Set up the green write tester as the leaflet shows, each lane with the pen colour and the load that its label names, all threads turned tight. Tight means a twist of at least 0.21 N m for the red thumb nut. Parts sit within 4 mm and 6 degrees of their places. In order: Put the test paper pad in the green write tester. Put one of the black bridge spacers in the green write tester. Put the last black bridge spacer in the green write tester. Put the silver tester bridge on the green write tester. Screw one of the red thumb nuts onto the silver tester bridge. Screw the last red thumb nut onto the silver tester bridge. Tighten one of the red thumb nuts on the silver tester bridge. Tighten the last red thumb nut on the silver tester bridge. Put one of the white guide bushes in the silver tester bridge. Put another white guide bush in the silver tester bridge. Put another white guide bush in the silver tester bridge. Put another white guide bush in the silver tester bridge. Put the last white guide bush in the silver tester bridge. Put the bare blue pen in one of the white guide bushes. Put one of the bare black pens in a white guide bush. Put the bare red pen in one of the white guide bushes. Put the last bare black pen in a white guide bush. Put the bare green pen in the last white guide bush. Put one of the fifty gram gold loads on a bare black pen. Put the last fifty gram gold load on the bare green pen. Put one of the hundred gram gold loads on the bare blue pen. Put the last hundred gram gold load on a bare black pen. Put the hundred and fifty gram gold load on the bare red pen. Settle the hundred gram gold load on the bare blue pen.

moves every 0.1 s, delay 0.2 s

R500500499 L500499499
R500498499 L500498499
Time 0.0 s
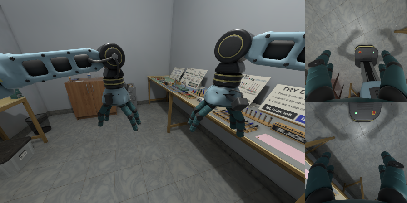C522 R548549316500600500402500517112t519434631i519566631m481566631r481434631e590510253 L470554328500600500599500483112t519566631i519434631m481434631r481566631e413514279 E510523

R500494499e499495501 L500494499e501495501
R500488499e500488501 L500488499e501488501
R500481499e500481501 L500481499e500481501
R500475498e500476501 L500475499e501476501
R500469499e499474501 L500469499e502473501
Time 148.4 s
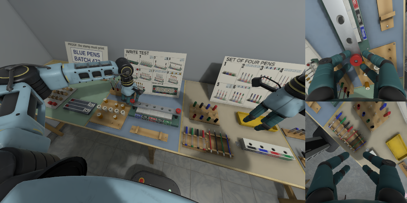C550 R589577295500600500582500558030t519477631i519523631m481524631r481477631e624530226 L469616348500600500451500413023t518520631i519481631m481479631r481518631e406549305 E515550

L499499499500425499500e502498501
L499499499500425500500
L500499499500425500500
L500499499500426500500
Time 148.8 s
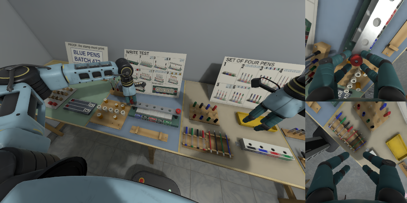C550 R589577294500600500582500558030t519477631i519523631m481524631r481477631e624529226 L469616348500600500532500405020t518518631i519482631m481481631r481518631e406549305 E515550

L500499499500432500500
L500500499500442500500
L500500499500461500500
hold
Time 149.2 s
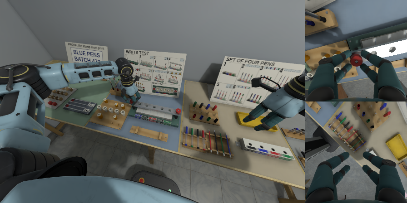C550 R589577294500600500582500558030t519477631i519523631m481524631r481477631e624529226 L469616348500600500591500459020t518518631i519482631m481482631r481518631e406548305 E515550

hold
hold
hold
hold
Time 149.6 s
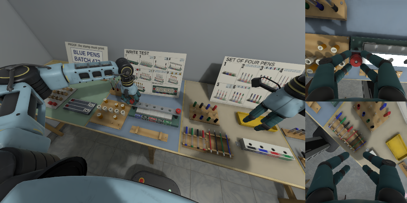C550 R589577294500600500582500558030t519477631i519523631m481524631r481477631e624529226 L469616348500600500599500483020t518518631i519482631m481482631r481518631e406549305 E515550

hold
hold
L499500499
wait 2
L500500499t500495500i500504500m500505500r500495500
hold
L500500499500502500500t500495500i500504500r500495500
L500500499500506500500t500495500i500504500m500505500r500495500
L499500499500515500500t500495500i500504500m500505500r500495500
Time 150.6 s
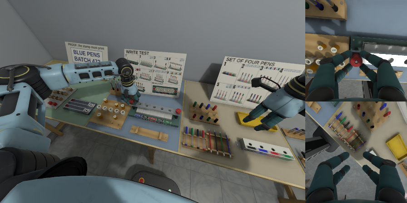C550 R589577294500600500582500558030t519477631i519523631m481524631r481477631e624529226 L469616348500600500598500483014t518514631i519484631m481485631r481515631e406549305 E515550

L499499500501525500500t500499500i500504500m500505500r500499500e502496501
L499499500501532500500t500501500i500504501m500499500
L499499500500535500500i500504501
L500500499500536500500i500505500r500500499
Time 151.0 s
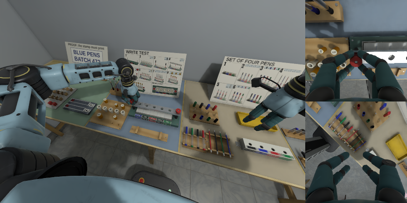C550 R589577294500600500582500558030t519477631i519523631m481524631r481477631e624529226 L469616348500600500595500469006t518510631i519488631m481489631r481512632e406549305 E515550

L500500499500536500500t500496498i500505497m500506498r500493497
L500500499500536500500t500490496i500512493m500516494r500484493
L499499499500536500500t500486493i500519488m500523489r500477489
L499499499500536500500t500491496i500513493m500515493r500483493
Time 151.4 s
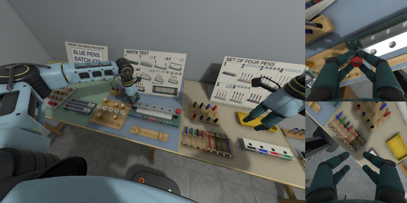C550 R589577294500600500582500558030t519477631i519523631m481524631r481477631e624529226 L469616348500600500575500434003t519511631i519492631m481488631r481514631e406548305 E515550

L500498499500536500500
L500498499500536500500t499493497i500514493m500513494r500484493
L500498499500536500500t499492496i500517491m500514492r500482491
L501498498500537500500t498492496i500520490m500514492r500481490
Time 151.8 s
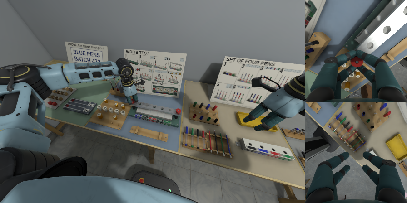C550 R589577294500600500582500558030t519477631i519523631m481524631r481477631e624529226 L469617348500600500543500410000t520505629i519493630m481495629r481510630e406549305 E515550

L501497498500536500500t498492496i500520489e502496501
L501497498500529500500t498492496i500521489m500513492r500480489
L500498498500522500500i500521489r500479489
L500498498500516500500
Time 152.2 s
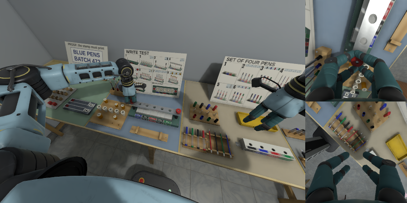C550 R589577294500600500582500558030t519477631i519523631m481524631r481477631e624529226 L469617348500600500503500400000t521501627i519493630m481500627r481509630e406549305 E515550

L500498498500514499500
L500499499500497500500
Lt497496498i500524487r500476487
hold
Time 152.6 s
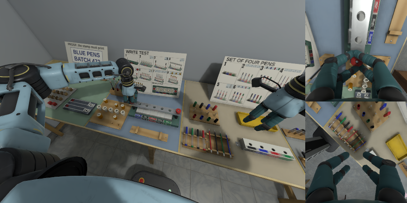C550 R589577294500600500582500558030t519477631i519523631m481524631r481477631e624529226 L469616348500600500482500402000t521499626i519491631m481502626r481511631e406548305 E515550

hold
hold
Lt499496498i500521488m500509494r500478488
Lt499507502i500507495m500497500r500490495
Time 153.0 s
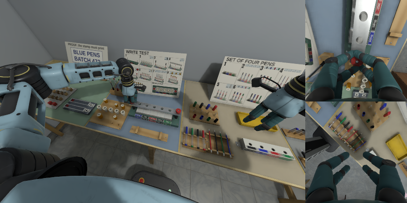C550 R589577294500600500582500558030t519477631i519523631m481524631r481477631e624529226 L469616348500600500488500401000t521500627i519492631m481502626r481511631e407548305 E515550

Lt499520504i500490499m500480504r500508499
Lt498526504i500481500m500472505r500516500
Lt498529504i500479501m500468505r500516500
Lt498518501m500474502
Lt499505500i500494500m500491500r500505500
Lt499499500m500499500
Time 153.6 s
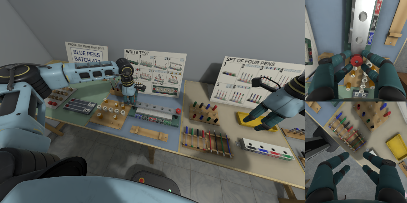C550 R589577294500600500582500558030t519477631i519523631m481524631r481477631e624529226 L469616348500600500488500401029t520524631i519478631m481480631r481522631e407548306 E515550

L499497499500499500500m500504500
L499489498500497500500t500498500
L497482496500489502500
L493479491500472505500
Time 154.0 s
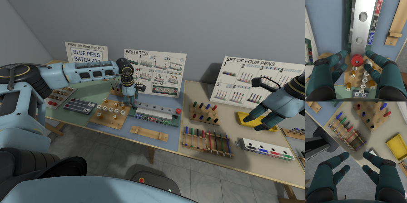C550 R589577294500600500582500558030t519477631i519523631m481524631r481477631e624529226 L469616348500600500488500401040t518529631i519472631m481471631r481527631e406548306 E515550

L489481486499455507500
L486486482498444509500
L486489482497440509500e498493498
L487492484495439509500e501494500
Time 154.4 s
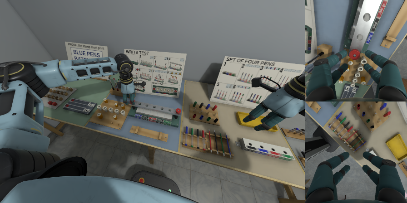C550 R589577294500600500582500558030t519477631i519523631m481524631r481477631e624529226 L467611346496600499513500401039t519528631i519472631m481472631r481527631e406546305 E515550

L489494485493439508500e501495500
L490495487492439506500
L491497488491439505500
L491498490490439503500
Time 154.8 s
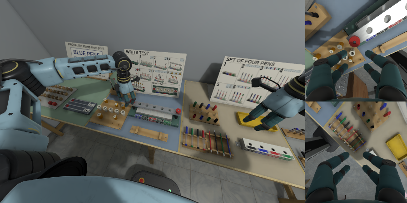C550 R589577295500600500582500558030t519477631i519523631m481524631r481477631e624529226 L463607341490599489574500432039t519528631i519472631m481473631r481527631e405544304 E515550

L491500492490439502500
L491502494490439500500
L491504495490439498500
L492507496491439496500e476507478
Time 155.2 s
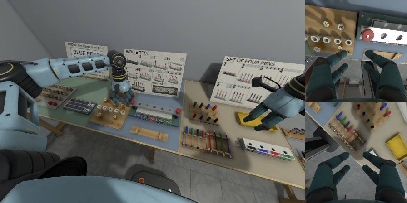C550 R589577294500600500582500558030t519477631i519523631m481524631r481477631e624529226 L460607337499597474600499496039t519528631i519472631m481473631r481527631e402545302 E515550

L492511498491439495500e474508474
L493514499492439493500e473507469
L494517501494439492500
L495520502496439491500
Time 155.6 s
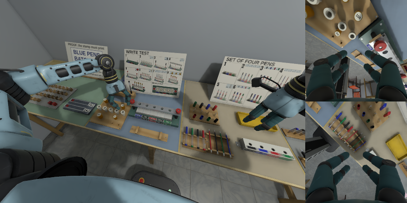C550 R589577294500600500582500558030t519477631i519523631m481524631r481477631e624529226 L458609336523593472579499561039t519528631i519472631m481473631r481527631e394548295 E515550

L496522502497445491500
L497522501498459493500
L498519501499474495500
L499513500
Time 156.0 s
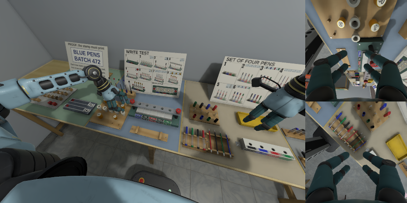C550 R589577295500600500582500557030t519477631i519523631m481524631r481477631e624529226 L457615337545589490522500598039t519528631i519472631m481473631r481527631e386551283 E515550

hold
hold
hold
L500499499
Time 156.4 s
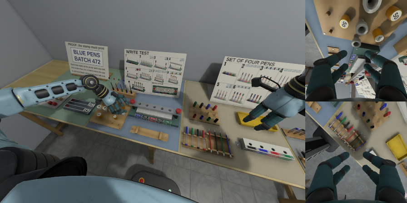C550 R589577295500600500582500557030t519477631i519523631m481524631r481477631e624529227 L457620338550587500499500600039t519528631i519472631m481473631r481527631e383553279 E515550

hold
L500506500
L500514500
L500520499
L501521499
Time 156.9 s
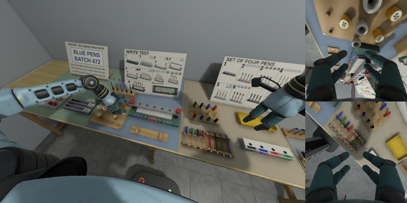C550 R589577295500600500582500558030t519477631i519523631m481524631r481477631e624529227 L457621338550586500499500600039t519528631i519472631m481473631r481527631e383553279 E515550

L500516499500499501500
L500509499
hold
L500500499501500500500
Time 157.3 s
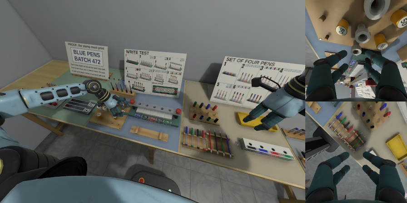C550 R589577295500600500582500558030t519477631i519523631m481524631r481477631e624529226 L457627338550587500499500600039t519528631i519472631m481473631r481527631e384554281 E515550

hold
hold
Lt500491500i500509500m500509500r500490500
Lt500489500i500512500m500512500r500488500
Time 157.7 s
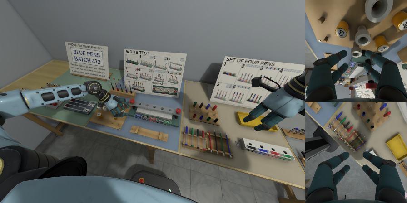C550 R589577295500600500582500558030t519477631i519523631m481524631r481477631e624529227 L457628338550587501499500600039t519528631i519472631m481473631r481527631e384554281 E515550

Lt500488500i500512500m500512500r500488500
Li500511500m500510500r500495500
Lt500501500i500499500m500505500r500495500
L500500499t500498499i500504498m500501499r500498499
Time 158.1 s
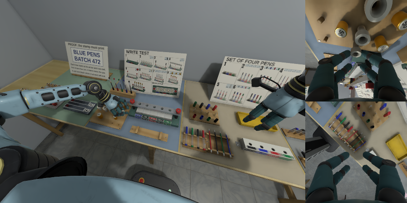C550 R589577295500600500582500558030t519477631i519523631m481524631r481477631e624529226 L457628338550587501499500600021t519518631i519480632m481484631r481516631e384554281 E515550

Lt500493497i500510496m500505497r500492497
Lt500488496i500516494m500511495r500487494
L500496499t500487495i500518493m500513494r500486493
L500489499t500488496i500519493m500510496r500490496
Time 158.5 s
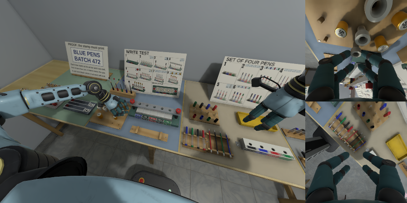C550 R589577295500600500582500558030t519477631i519523631m481524631r481477631e624529227 L457628338550587501499500600020t519517631i519481631m481489629r481511630e384554281 E515550

L500479499t500489496m500507497r500494497
L500470498500501500500
L501461497502503500500
L502451497504505500500
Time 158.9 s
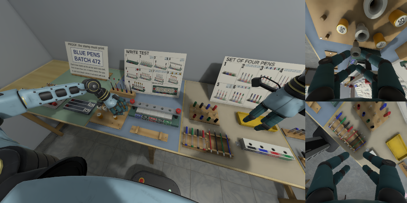C550 R589577295500600500582500558030t519477631i519523631m481524631r481477631e624529226 L457624338550587501498500600019t519516631i519481631m481494628r481506627e384554280 E515550

L507445497506508500500
L517444499508510500500
L530452502509512499500
L545469506509512499500e517488528
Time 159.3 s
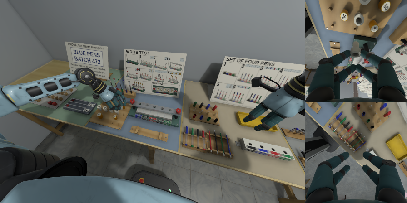C550 R589577295500600500582500558030t519477631i519523631m481524631r481477631e624529227 L458609337550587503504495600019t519516631i519481631m481494628r481506627e382552277 E515550

L554487509508512498500
L556503510508511498500
L548513508507509498500
L532519505
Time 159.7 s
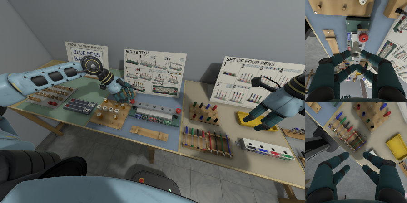C550 R589577295500600500582500558030t519477631i519523631m481524631r481477631e624529227 L472599340551586504518485597019t519516631i519481631m481494628r481506627e386549284 E515550

L517518502503503499500
L506513500
hold
hold
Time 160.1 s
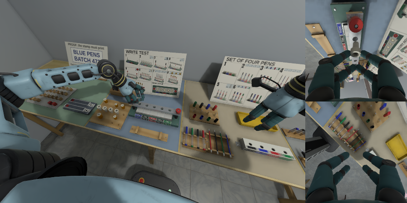C550 R589577294500600500582500558030t519477631i519523631m481524631r481477631e624529226 L483604342552585505524480595019t519516631i519481631m481494628r481506627e393548293 E515550

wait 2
L499500500
L500502501
L500504502499500500500
L500506502
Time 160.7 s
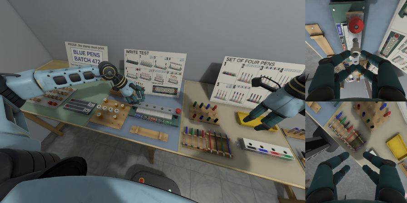C550 R589577295500600500582500558030t519477631i519523631m481524631r481477631e624529226 L483606342552585505524479595019t519516631i519481631m481494628r481506627e393548294 E515550

L500507501499500500500
L500506500
L499504498
L499502497499500500500
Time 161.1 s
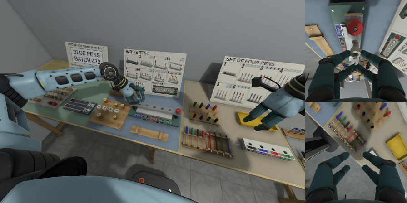C550 R589577295500600500582500558030t519477631i519523631m481524631r481477631e624529226 L483607343552585504524480595019t519516631i519481631m481494628r481506627e394549294 E515550

L499502498496500501500
L500502501493500502500
L501502503490500503500
L502502505488500503500
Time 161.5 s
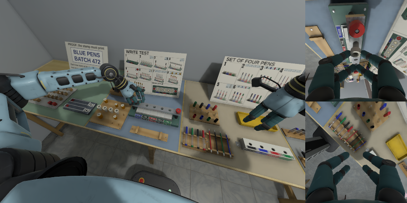C550 R589577295500600500582500558030t519477631i519523631m481524631r481477631e624529226 L483609343552585503524482595019t519516631i519481631m481494628r481506627e394549295 E515550

L502503505488500503500
L502504505489500503500
L501505503
L500506501
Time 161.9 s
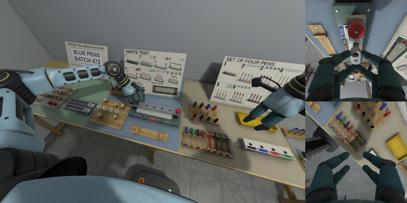C550 R589577295500600500582500558030t519477631i519523631m481524631r481477631e624529226 L483610344549587492525495597019t519516631i519481631m481494628r481506627e398549299 E515550

L500506500
L500507499
L500507499
L499507499
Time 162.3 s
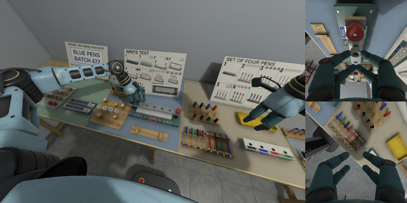C550 R589577294500600500582500558030t519477631i519523631m481524631r481477631e624529226 L483612345548587487525501597019t519516631i519481631m481494628r481506627e401550301 E515550

hold
hold
L500500499
hold
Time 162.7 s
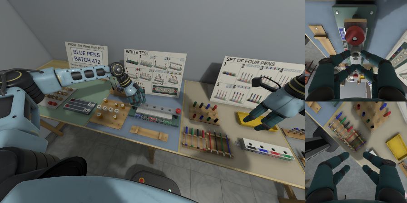C550 R589577295500600500582500557030t519477631i519523631m481524631r481477631e624529226 L483614345548587487525501597019t519516631i519481631m481494628r481506627e401551302 E515550

hold
L500499499499500500500t500490497i500518493m500506497
Lt500495499i500509497m500503499r500497499
Lt500501500i500499500m500499500r500501500
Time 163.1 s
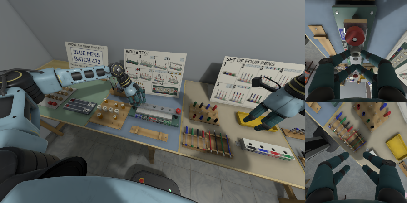C550 R589577294500600500582500558030t519477631i519523631m481524631r481477631e624529226 L483614345548587487525501597019t519516631i519481631m481494628r481506627e401551302 E515550

Lt500502500i500497500m500498500r500502500
Lt500504500i500496500m500496500r500504500
Lt500510500i500490500m500486502r500515502
Li500492500m500484503r500517503
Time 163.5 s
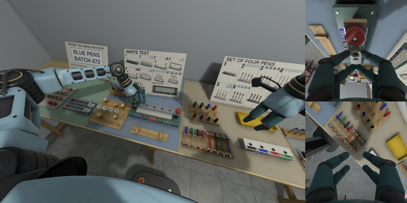C550 R589577294500600500582500558030t519477631i519523631m481524631r481477631e624529226 L483614345548587486525502597023t519518631i519479631m481492628r481507628e401551302 E515550

Lt500505500i500496500m500486503r500515503
Lm500491502
Lr500505501
Lm500497500r500503500
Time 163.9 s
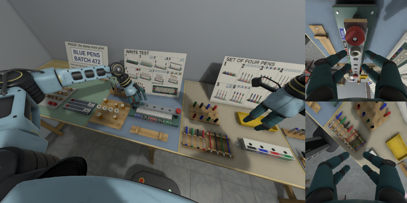C550 R589577294500600500582500558030t519477631i519523631m481524631r481477631e624529226 L484614345548587486525502597040t519527631i519471631m481478630r481522630e401551302 E515550

L499494499
L499486499
L490479499m500499500
L475475498
